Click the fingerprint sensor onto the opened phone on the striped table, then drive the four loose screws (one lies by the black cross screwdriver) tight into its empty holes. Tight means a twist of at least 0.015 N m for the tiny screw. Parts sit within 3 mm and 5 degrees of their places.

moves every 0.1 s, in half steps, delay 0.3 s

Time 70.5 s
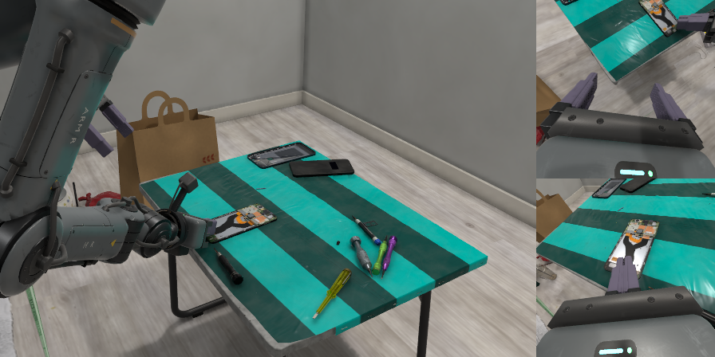C528 R474655491539547579589500455002e436582372 L422633538563576487480500402094e320532534

hold
hold
hold
R500496500
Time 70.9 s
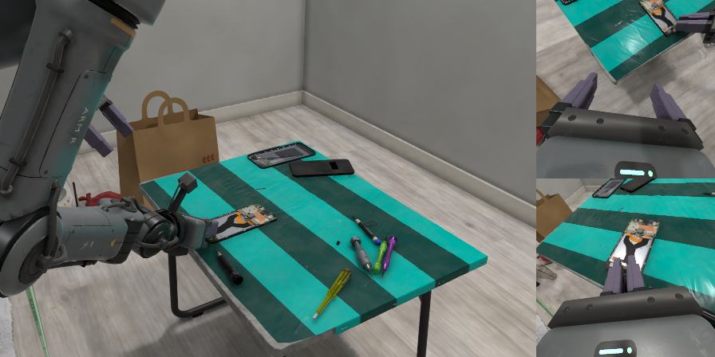C528 R474655491540547579589500455012e436582372 L422633538563576487480500402094e320532534

R502492499500500500503
R504484499496496495500
R505478496492488488505
R510476493484476474500
R519476488475462460500
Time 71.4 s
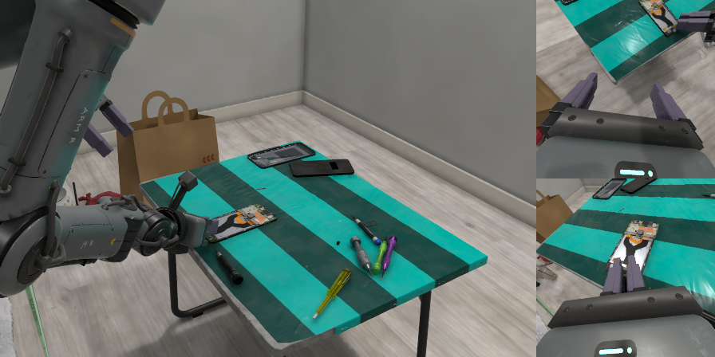C528 R474654491539547579590499456012e436582372 L422633538563576487480500402094e320532534

R526480484469450447500
R530484482466440437503e595510456
R530484480465434433500e609508458
R530484480467432435500e612502464
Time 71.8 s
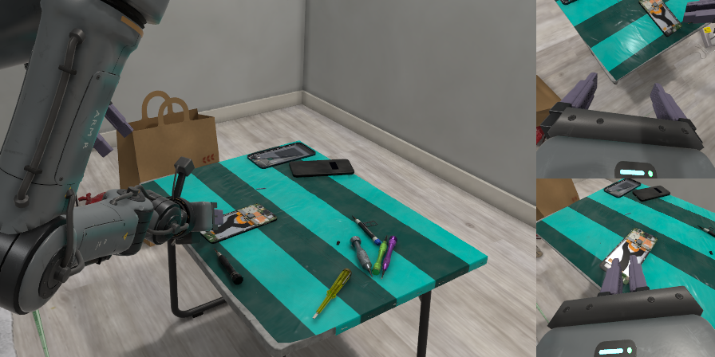C528 R477649489533550580594472479017e442583366 L422633538563576487480500402094e320532534

R528484481472432435500e614494469
R528484483476430434500 L500500500
R528486483480426435500 L506502494502502501500
R530484480483426436503 L516504483506506505493
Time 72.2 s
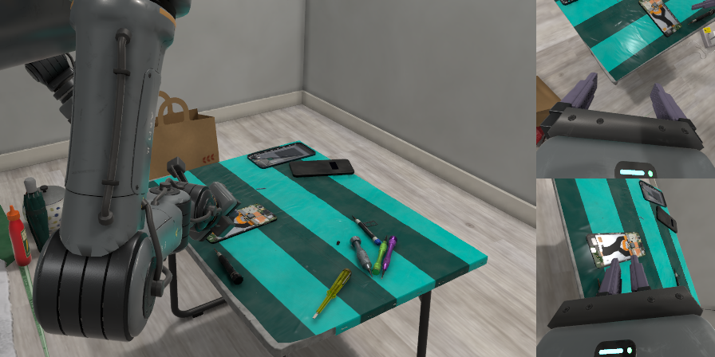C528 R484645484520558579564431534020e464584357 L422633538563576487480500402094e320532534

R531484480486426435500 L532508467509512510500
R530484480489424436505 L545512450514516512485
R530484480492422440500 L558516436517522516500
R529484479496422440506 L564518430518526518489
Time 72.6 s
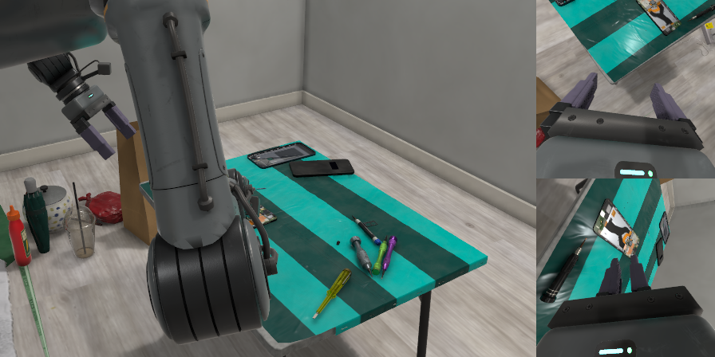C528 R490641480506563577496423564020e490579352 L424634536561578487477502403094e322533535

R529484479498420440500 L569518426519526519500
R528482481503420441500 L566520423517526520492
R528484481506418444500 L567520425517528520500
R529484479508418445500 L565518426515530521492
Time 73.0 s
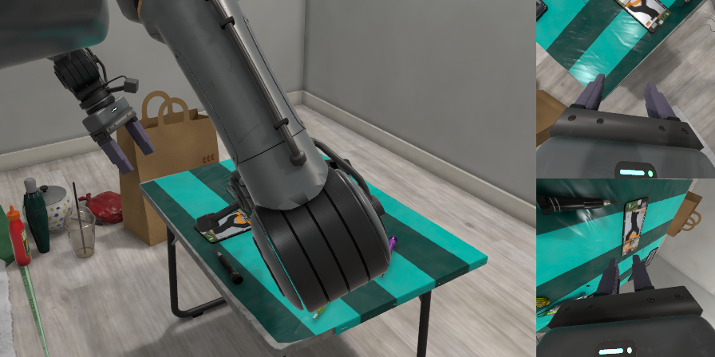C528 R496638475492568573428445543026e513569352 L437638521549587488459511409070e333543539

R529482479513418446500 L567516425513530521500
R529482479517418447504 L567518425512528519492
R529484479520416450500 L567518425512530519500
R526484477523416451505 L564518424510530520493
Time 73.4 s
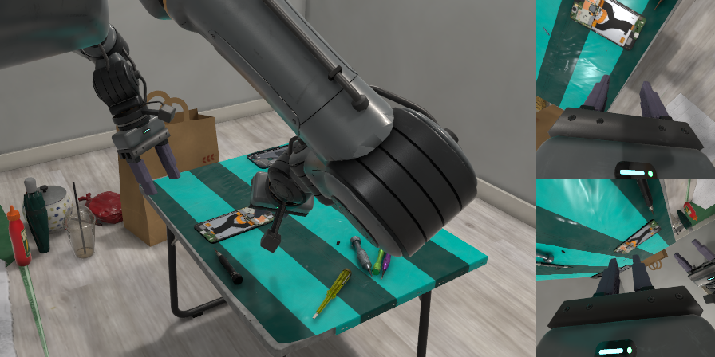C528 R503634471478571567402484485026e529557355 L452642504532594490438513422054e359556542

R529482479525416453500 L565516426508530520500
R529482479528416456500 L564516428506530521495
R529482479533416457500 L555518439505524517500e617492439
R529482479537416457500 L540522452504518511500e592480453
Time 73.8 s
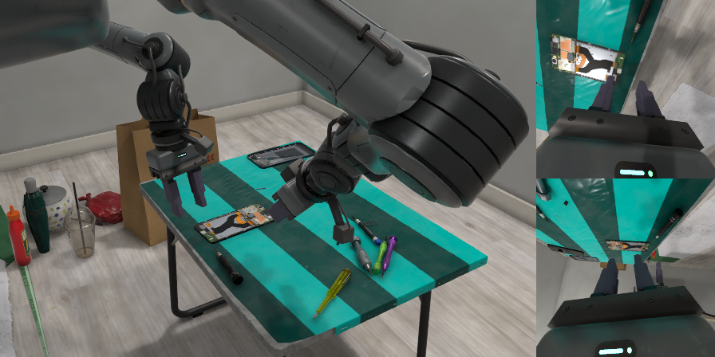C528 R509630466464572560433526430031e537547357 L467646488516598493421509440039e392563536

R525482480538418461503 L521526475502512508500e555486468
R525484480539418465500 L508526491
R524484482541424469500 L501522498
R521486485536434474500 L499514498500500500500
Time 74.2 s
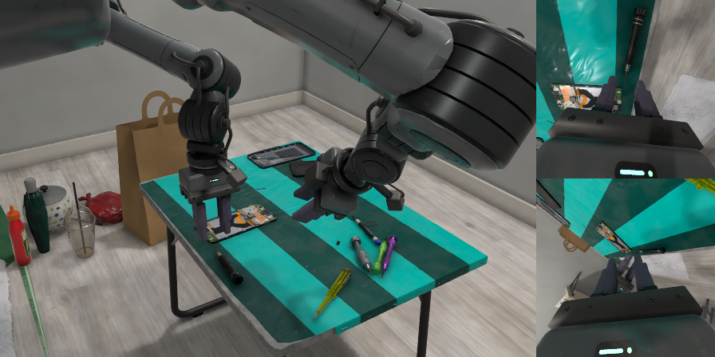C528 R516626461452571551499558419034e542541359 L478651475503600495411501454034e418561523

R517490486526454482500 L499506498
R510494493517472488500 L500502500
R503498497509486495500
hold
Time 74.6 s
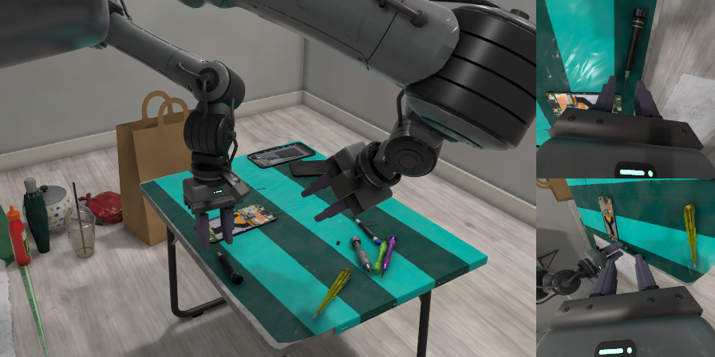C528 R521623457442570543550571451034e545538363 L478655475502600496411500455034e421562520

hold
R500500500
L502500499500500500496
L499504498
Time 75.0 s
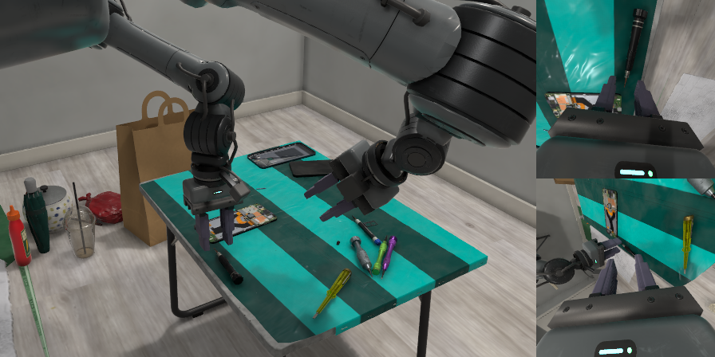C528 R522622456441569541557572461034e545538364 L478655475502600496411500455034e421562520

L498508499500500500491
R500500500 L498512501
L498514501500502500497
L499516498
L500514500
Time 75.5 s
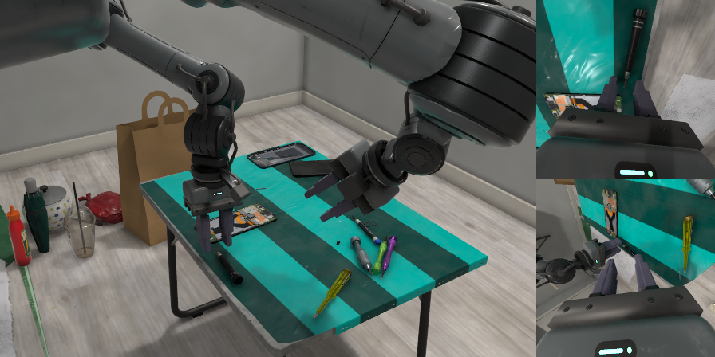C528 R522622456441569541557572460034e545538364 L478656475502600496411500455025e421562520

L500510500
L500506500
hold
hold
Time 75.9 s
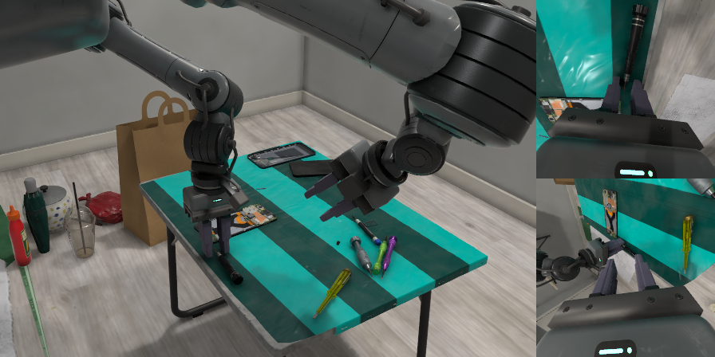C528 R522622456441569541557572460034e545538364 L478659475502600496410500456022e421563519

hold
L500500500500500500478
hold
hold
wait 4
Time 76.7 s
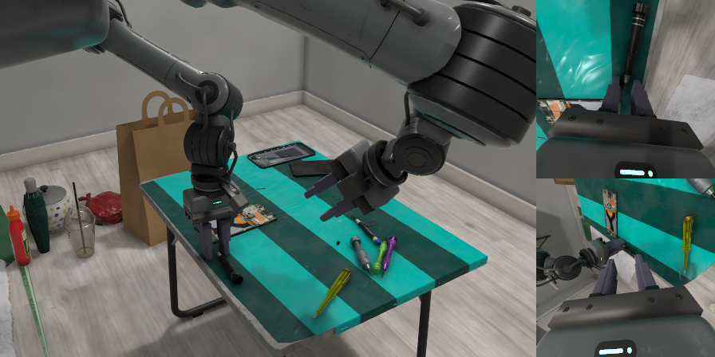C528 R522622456441569541557572460034e545538364 L478660475502600496410500456022e421563518

hold
L500496500
L500492500
R498500501 L501484502498498499500
R496498501 L501476502496496495500
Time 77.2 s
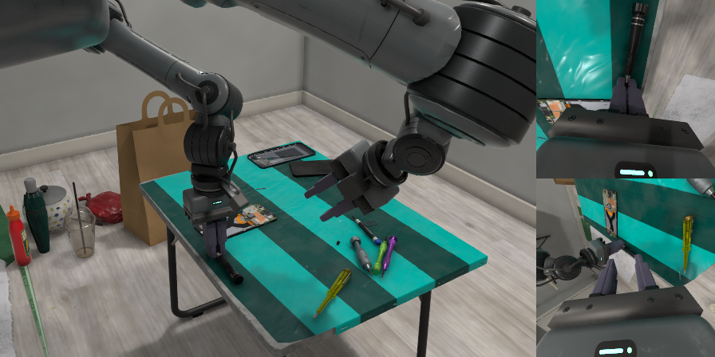C528 R522622456441569541557572460034e545538364 L478660475502600496410500456007e421563518

R487496506 L501470504491490490500
R476494511 L502466506484482482500
R464490517 L500466508475476474500
R451486523 L501466510469470468500
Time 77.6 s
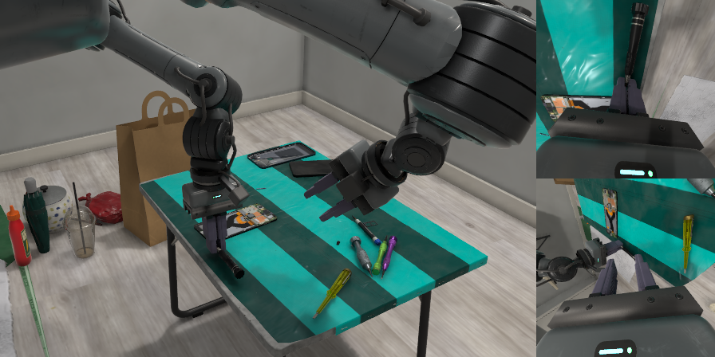C528 R522622456441569541557572460034e545538363 L478656475504600494411501455007e419562521

R445484525 L502466512464466465500
R444482523 L504466513460466466500
R446484523 L506466513461470468500
R451490523 L505470511467476473500
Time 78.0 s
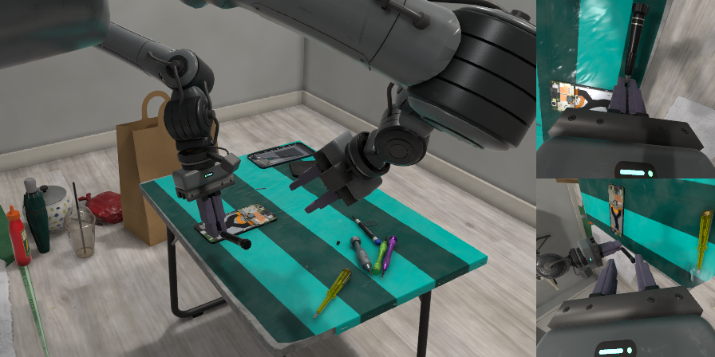C528 R514620460441569541557572460034e545539364 L479649476524595480421507439007e402564531

R458498521 L504478507475484480500
R467506516 L504488505484490488500
R479508513 L503494503490494495500
R488508508
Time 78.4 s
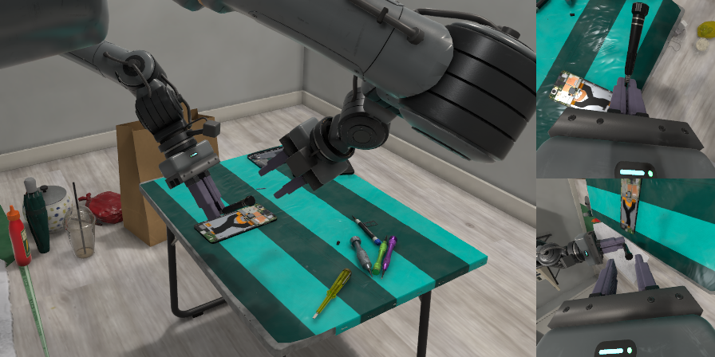C528 R502617465441569541557572460034e544543366 L479641479551578464439503421007e378566535

R497506503 L500500500499500498500
hold
hold
hold
